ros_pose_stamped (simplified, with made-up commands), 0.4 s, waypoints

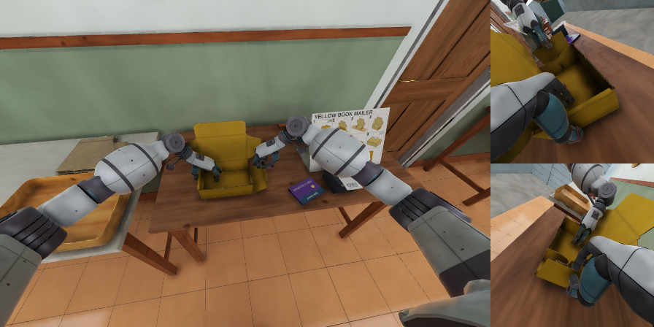R 687 -178 874, 1 3 -100, 14 99 4, 0, tips 25 48 133, 29 66 134, 9 55 79. L 713 102 805, 0 4 -100, 1 100 4, 62, tips 21 -17 153, 30 -102 155, 6 -97 155. Base. Head -9 47. Camera 183 -12 1460, 67 -10 -73, -15 -99 0
right_pose: {position: {x: 0.6869, y: -0.1780, z: 0.8741}, orientation: {x: 0.073, y: 0.997, z: 0.017, w: 0.004}}
right_gripper: {position: 0.0000}
right_thumb: {thumb_x: 0.0246, thumb_y: 0.0477, thumb_z: 0.1329}
right_index: {index_x: 0.0289, index_y: 0.0658, index_z: 0.1343}
right_middle: {middle_x: 0.0088, middle_y: 0.0555, middle_z: 0.0792}
left_pose: {position: {x: 0.7126, y: 0.1017, z: 0.8046}, orientation: {x: -0.007, y: -1.000, z: -0.019, w: 0.000}}
left_gripper: {position: 0.0620}
left_thumb: {thumb_x: 0.0213, thumb_y: -0.0174, thumb_z: 0.1532}
left_index: {index_x: 0.0295, index_y: -0.1025, index_z: 0.1547}
left_middle: {middle_x: 0.0060, middle_y: -0.0971, middle_z: 0.1547}
base: {forward: 0.0000, left: 0.0000, turn_left: 0.000}
head: {pan: -0.150, tilt: 0.822}

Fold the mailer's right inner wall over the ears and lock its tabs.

right_pose: {position: {x: 0.6893, y: -0.1352, z: 0.8932}, orientation: {x: 0.070, y: 0.996, z: -0.060, w: -0.004}}
right_thumb: {thumb_x: 0.0275, thumb_y: 0.0668, thumb_z: 0.1216}
right_index: {index_x: 0.0310, index_y: 0.0491, index_z: 0.1233}
right_middle: {middle_x: 0.0088, middle_y: 0.0555, middle_z: 0.0791}
left_pose: {position: {x: 0.7120, y: 0.1020, z: 0.7925}, orientation: {x: -0.005, y: -0.999, z: -0.033, w: -0.001}}
left_gripper: {position: 0.0454}
left_thumb: {thumb_x: 0.0213, thumb_y: -0.0246, thumb_z: 0.1527}
left_index: {index_x: 0.0295, index_y: -0.0984, index_z: 0.1547}
left_middle: {middle_x: 0.0058, middle_y: -0.0950, middle_z: 0.1542}
